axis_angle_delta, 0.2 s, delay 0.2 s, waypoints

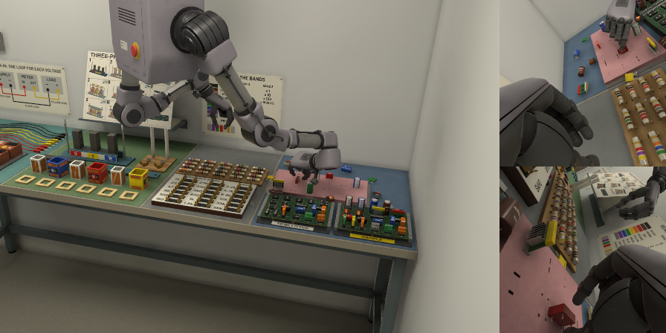R 521 -109 32, 39 45 -81, -41 87 28, 15, tips 16 24 124, 22 64 125, 5 43 73, -11 40 65, -27 38 59. L 370 214 157, 0 0 -100, -82 57 0, 18, tips 15 -30 124, 22 -63 125, 5 -63 125, -11 -40 66, -27 -38 59. Base. Camera -630 -1355 844, 54 73 -42, 81 -58 3

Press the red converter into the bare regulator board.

right position: -0.1 0.1 1.8; rotation: -0.57 -0.80 -0.20 5.0; gripper: 1.0; thumb: -0.1 0.5 0.0; index: 0.0 0.0 0.0; middle: 0.0 0.1 0.0; ring: 0.0 0.0 0.0; little: 0.0 0.0 0.0
left position: -0.1 0.1 0.0; rotation: -0.58 -0.36 0.73 0.5; gripper: 1.7; thumb: 0.0 0.0 0.0; index: 0.0 0.0 0.0; middle: 0.0 0.1 0.0; ring: 0.0 0.0 0.0; little: 0.0 0.0 0.0
base: 0.0 0.0 0.0
